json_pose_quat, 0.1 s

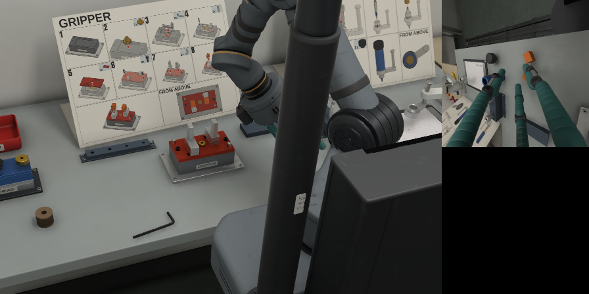R 386 -136 64, -22 -57 -79, -67 68 -30, 49. Base. Camera -575 488 951, 72 -31 -62, -36 -93 5
{"arm": {"position": [0.386, -0.136, 0.064], "rotation": [0.212, 0.316, -0.892, 0.245], "gripper": 0.049}, "base": [0.000, 0.000, 0.000]}

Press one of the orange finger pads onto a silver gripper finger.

{"arm": {"position": [0.386, -0.134, 0.046], "rotation": [0.213, 0.312, -0.893, 0.244]}}
